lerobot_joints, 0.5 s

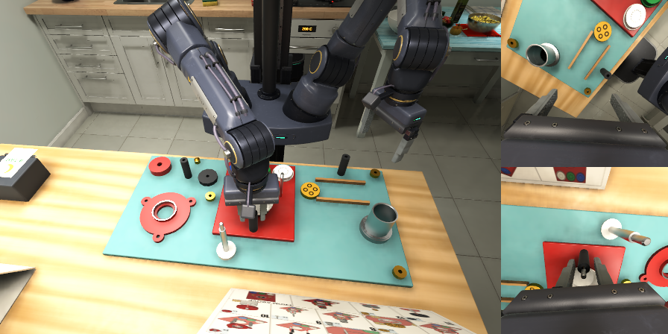R joints -20 56 10 65 -28 71 29, 560 6 946, 0 0 -100, 16 -99 0, 36. L joints 13 6 10 106 -23 69 -54, 386 296 1043, 0 0 -100, -87 -50 0, 103. Torso joints 513. Base. Camera 912 59 1495, -67 -10 -73, -12 99 -3
{"right_j1.pos": -19.7, "right_j2.pos": 56.4, "right_j3.pos": 10.1, "right_j4.pos": 64.8, "right_j5.pos": -27.9, "right_j6.pos": 70.9, "right_j7.pos": 28.8, "right_grip.pos": 32, "left_j1.pos": 12.8, "left_j2.pos": 5.8, "left_j3.pos": 10.3, "left_j4.pos": 105.6, "left_j5.pos": -22.7, "left_j6.pos": 69.3, "left_j7.pos": -54.2, "left_grip.pos": 93, "t1.pos": 512.9, "forward.pos": 0.0, "left.pos": 0.0, "turn_left.pos": 0.0}

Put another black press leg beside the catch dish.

{"right_j1.pos": -20.4, "right_j2.pos": 47.3, "right_j3.pos": 10.8, "right_j4.pos": 64.2, "right_j5.pos": -25.8, "right_j6.pos": 80.1, "right_j7.pos": 26.4, "right_grip.pos": 32, "left_j1.pos": 12.8, "left_j2.pos": 5.8, "left_j3.pos": 10.3, "left_j4.pos": 105.6, "left_j5.pos": -22.7, "left_j6.pos": 69.3, "left_j7.pos": -54.2, "left_grip.pos": 93, "t1.pos": 512.9, "forward.pos": -0.1, "left.pos": -0.1, "turn_left.pos": 0.0}
